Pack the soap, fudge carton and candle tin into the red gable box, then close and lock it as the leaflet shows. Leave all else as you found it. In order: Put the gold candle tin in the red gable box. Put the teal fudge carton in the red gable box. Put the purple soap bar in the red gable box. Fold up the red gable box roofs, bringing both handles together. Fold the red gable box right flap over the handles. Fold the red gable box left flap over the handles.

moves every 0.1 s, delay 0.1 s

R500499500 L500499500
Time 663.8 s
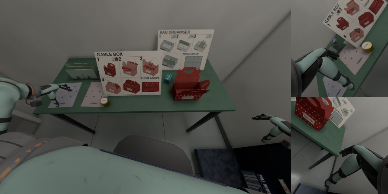C557 R631610281500600500522500598081t513490603i518589604m503590605e620586189 L396605320500600500478500403081t513510603i518411604m503411605e385587231

L508504503499500500500t500495501i500505501m500505500
L519511508498500501500
L529516513497500501500i500505501m500505500
L536520516496500501500t500495501m500501500e503511524
L539522517496500501500t500489501i500506501m500502500
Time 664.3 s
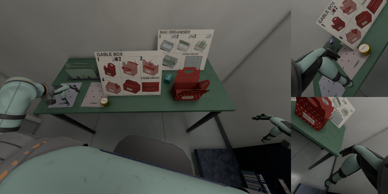C557 R631610281500600500522500598081t513490603i518589604m503590605e621586189 L405611324499600496478496403076t513505604i518417606m503416605e385588235

L539522517497500501500t500497501i500501500
L539522517497500500500t500494501i500504501m500504501
L539522517496500500500t500505499i500497499m500501500e514517532
L535519515497500500500
L528515512498500500500i500497499
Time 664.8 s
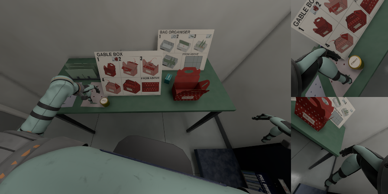C557 R631610281500600500522500598081t513490603i518589604m503590605e620586189 L426624334497599488478488403069t513500605i518419606m503418606e390596252

L517509507498500500500m500499500
L507503502
hold
hold
hold
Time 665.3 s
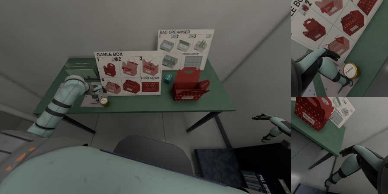C557 R631610281500600500522500598081t513490603i518589604m503590605e620586189 L433628336497599486478486403074t513504604i518417605m503417605e393599258

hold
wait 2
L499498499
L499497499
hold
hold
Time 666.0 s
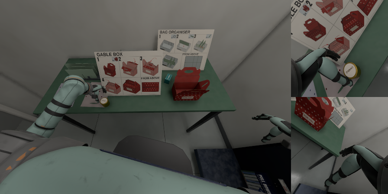C557 R631610281500600500522500598081t513490603i518589604m503590605e620586189 L433627336497599486478486403074t513504604i518417605m503417605e393599258

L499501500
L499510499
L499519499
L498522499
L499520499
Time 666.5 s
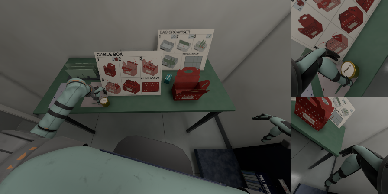C557 R631610281500600500522500598081t513490603i518589604m503590605e620586189 L432633336497599486478486403074t513504604i518417605m503417605e395601256

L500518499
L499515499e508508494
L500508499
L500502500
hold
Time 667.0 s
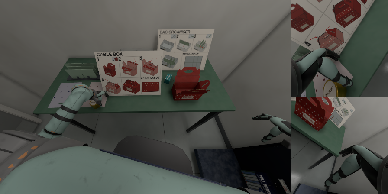C557 R631610281500600500522500598081t513490603i518589604m503590605e620586189 L432641336497599486478486403074t513504604i518417605m503417605e398605253

hold
L496487499
L490476497
L478474495
L467476493
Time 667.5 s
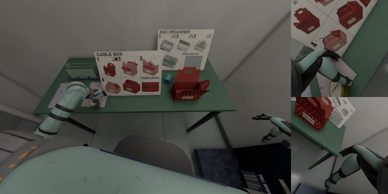C557 R631610281500600500522500598081t513490603i518589604m503590605e620586189 L427634335497599486478486403074t513504604i518417605m503417605e393600252

L466479493
L471484494
L483491497
Le500500498
hold
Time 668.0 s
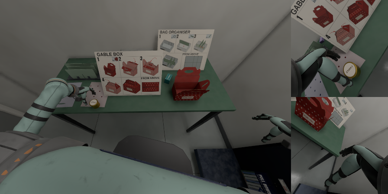C557 R631610281500600500522500598081t513490603i518589604m503590605e621586189 L415627332497599486478486403074t513504604i518417605m503417605e388593248

hold
hold
hold
L500510500
L500520500
L500522500
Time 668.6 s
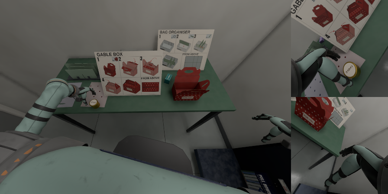C557 R631610281500600500522500598081t513490603i518589604m503590605e620586189 L415629332497599486478486403074t513504604i518417605m503417605e389595248

L500520500
L499518500
L500516500e509510496
L500508500
hold
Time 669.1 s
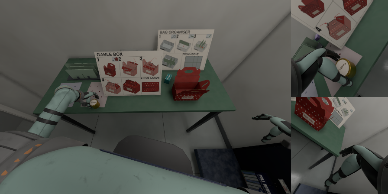C557 R631610281500600500522500598081t513490603i518589604m503590605e620586189 L415641333497599486478486403074t513504604i518417605m503417605e393600246

L500499499
hold
Lt500497500i500503500m500502500
L499499500t500495500i500505500m500505500
L499500500t500495500i500505500
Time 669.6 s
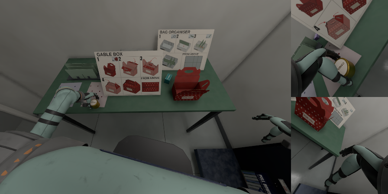C557 R631610281500600500522500598081t513490603i518589604m503590605e620586189 L415641332497599486478486403068t513501605i518420605m503419605e394601246

L500500500t500495500i500505500m500505500
Lt500495500i500505500m500505500
Lt500495500i500505500m500505500
Lt500495500i500505500m500505500
Lt500495500i500505500m500505500
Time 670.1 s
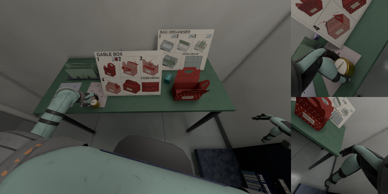C557 R631610281500600500522500598081t513490603i518589604m503590605e620586189 L415642332497599486478486403055t513495605i518427605m504426605e394601246

Lt500501500i500501500m500505500
Lt500501500m500502500
L501497500t500494500i500503500
L505486500500502500500t500487500i500507500m500502500
L512476500500504500500t501484499i500509500m500503499
L528475500500509500500m500504499
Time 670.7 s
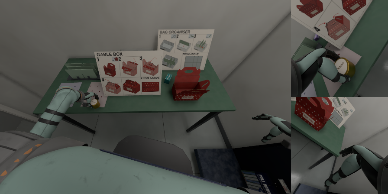C557 R631610281500600500522500598081t513490603i518589604m503590605e620586189 L417638332497599486476486404051t513493605i518429605m504430606e392599247

L542478500500515500500i499510499m500505499e499498520
L549481500500518500500
L552484500500519499500
L552484500500519499500e507501534
L552483500499519499500e511502537
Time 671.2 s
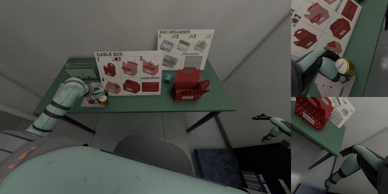C557 R631610281500600500522500598081t513490603i518589604m503590605e620586189 L441628333492599488449486415050t513492605i517430605m503430605e393598262

L552483500499518499500e515501539
L552483500500518499500e518500541
L552484500500519499500e522500542
L553484500500519499500e527500542
L553483500500518499500e531498541
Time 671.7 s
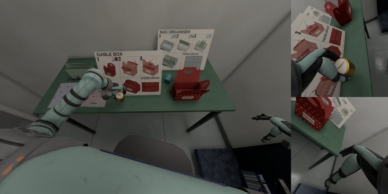C557 R631610281500600500522500598081t513490603i518589604m503590605e620586189 L467620333489599491425486435050t513492605i517430605m503430605e401599279

L552483499500518499500e535497539
L552483499500519499500e538495537
L552483500500519499500e541493535
L552483499500518499500e544492532
L552483499500518499500e546490529
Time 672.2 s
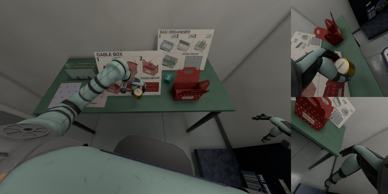C557 R631610281500600500522500598081t513490603i518589604m503590605e620586189 L495612334486599495408485465050t513492605i517430605m503430605e420596301

L551483499500519499500e548488525
L552483499500519499500e549487521
L552483499500518499500t500486498i500510499e551485517
L551483499500518499500e552483513
L551483499500518499500e552480509
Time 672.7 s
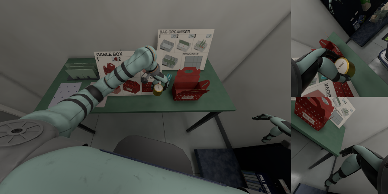C557 R631610281500600500522500598081t513490603i518589604m503590605e620586188 L524604334485599499401485499050t513492605i517430605m503430605e446589314

L551483498500519499500e550473508
L550484498501518499500e545463510
L547484499501517499500e543461506
L537486500501513498500
L526490499501509498500
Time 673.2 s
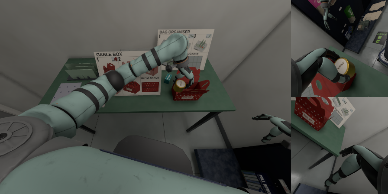C557 R631610281500600500522500598081t513490603i518589604m503590605e620586188 L552596334485599504407485533050t512492604i518430605m503430605e472572319

L513494499500505499500
hold
hold
L498499499501500499500
hold
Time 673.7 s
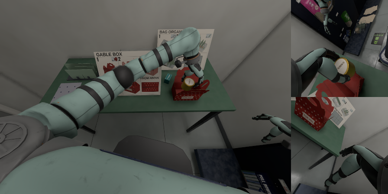C557 R630610281500600500522500598081t513490603i518589604m503590605e620586188 L559594335487599505410486541050t512492604i518430605m503430605e480567318

L499498499
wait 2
L498498499
hold
L498498499
hold
